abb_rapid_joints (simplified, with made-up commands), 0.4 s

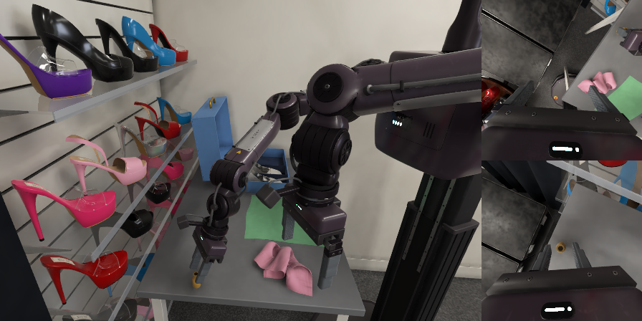R joints 74 9 -103 46 -49 -12 121, 678 -85 48, 37 3 -93, 8 -100 0, 42. L joints 118 28 -121 92 -72 23 151, 526 154 275, 0 0 -100, 0 -100 0, 110. Torso joints 809. Base. Camera 771 463 629, -33 -85 -42, -94 35 2
T_ROB_R: MoveAbsJ [74.1,9.4,-103.2,45.6,-48.8,-12.3,121.0], v10, fine, tool0;
T_ROB_R: g_MoveTo 41.8;
T_ROB_L: MoveAbsJ [117.8,28.1,-121.1,92.3,-71.9,23.5,151.2], v10, fine, tool0;
T_ROB_L: g_MoveTo 110.0;
Set_torso [809.3];
Set_base [0.0,0.0,0.0];

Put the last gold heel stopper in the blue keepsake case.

T_ROB_R: MoveAbsJ [73.6,9.0,-103.3,44.9,-48.5,-12.2,120.6], v20, fine, tool0;
T_ROB_R: g_MoveTo 1.8;
